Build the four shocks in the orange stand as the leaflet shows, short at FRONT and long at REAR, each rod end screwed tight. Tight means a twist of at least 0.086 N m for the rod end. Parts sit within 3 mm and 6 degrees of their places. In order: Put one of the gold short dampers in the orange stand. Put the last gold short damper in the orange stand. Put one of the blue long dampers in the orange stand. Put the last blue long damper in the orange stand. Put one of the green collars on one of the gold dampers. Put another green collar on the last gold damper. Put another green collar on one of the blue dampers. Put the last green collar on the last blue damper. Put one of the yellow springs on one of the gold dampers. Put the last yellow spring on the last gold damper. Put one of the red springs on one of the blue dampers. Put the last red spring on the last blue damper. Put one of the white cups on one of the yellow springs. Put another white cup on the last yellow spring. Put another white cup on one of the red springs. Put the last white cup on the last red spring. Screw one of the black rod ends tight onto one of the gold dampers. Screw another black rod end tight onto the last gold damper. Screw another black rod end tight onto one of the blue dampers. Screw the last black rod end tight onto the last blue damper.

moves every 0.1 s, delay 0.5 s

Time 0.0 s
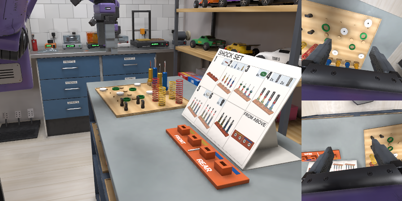C518 R463521480500600500460500591094e434464402 L453541579500600500460500591094e376451582

hold
R500498500 L500498500
R500492500e500492500 L500492500e500492500
R500483500e500483500 L500483500e500483500
R499474500e500475500 L500474500e500475500
R499468500e498471501 L499468500e498472499
R499468500e498472501 L499468500e498472499
R500471500e499473501 L500471500e499474500
R500475500e500475500 L500475500e500475500
R501475500e500475500 L500476500e500475500
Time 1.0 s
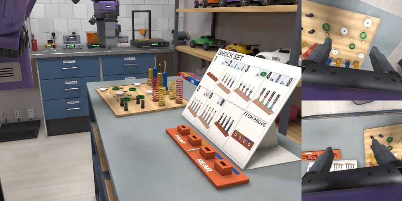C518 R464517480500600500460500591094e434459402 L453537579500600500460500591094e376447582

R501476500e500475500 L500476500e500475500
R500476500e500475500 L500476500e500475500
R499477500e501476500 L500476500e501475500
R499481500e502477499 L500480500e502476501
